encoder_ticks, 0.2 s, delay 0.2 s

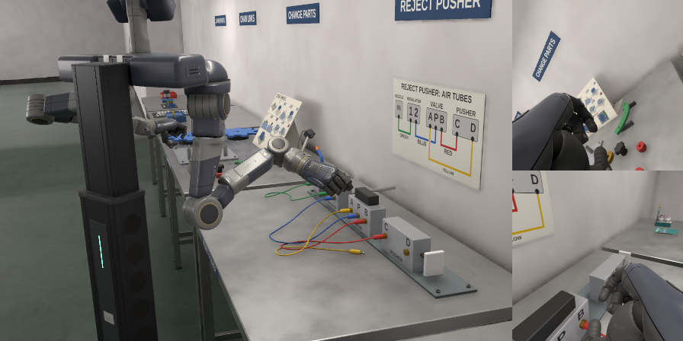R joints -25 -11 44 120 -47 -78 102, 345 -490 144, 51 -44 -74, -40 -88 25, 14, tips 17 26 106, 17 68 107, 6 44 75, -10 40 66, -22 39 59. L joints 107 80 -118 121 -33 -9 90, 450 321 192, 61 0 -79, -75 31 -58, 11, tips 17 -29 106, 17 -65 107, 6 -43 74, -10 -40 66, -22 -39 60. Torso joints 651. Base. Camera -1034 -1298 631, 74 62 -25, 63 -77 -4
1765,1926,2551,3414,1514,1159,3212,14,17,26,106,17,68,107,6,44,75,-10,40,66,-22,39,59,3261,2956,704,3424,1670,1945,3077,11,17,-29,106,17,-65,107,6,-43,74,-10,-40,66,-22,-39,60,651,0,0,2048

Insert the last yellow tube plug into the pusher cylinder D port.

1895,2137,2669,3347,1538,1045,3120,14,17,26,106,17,68,107,6,44,75,-10,40,66,-21,39,60,3260,2956,704,3424,1670,1945,3077,11,17,-29,106,17,-65,107,6,-43,74,-10,-40,66,-21,-39,60,651,0,0,2048
